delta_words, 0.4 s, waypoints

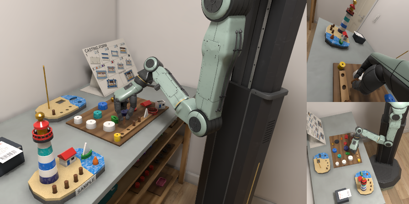R -100 555 995, -6 100 -1, -94 -6 -35, 0, tips 19 41 148, 23 67 150, 8 52 78, -13 50 69. Base. Camera 634, 3 43 90, 100 -6 0

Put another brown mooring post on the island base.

R left 87 up 17 away 29 cw 10t502514496i502486495m500502499r500501499 B500500500
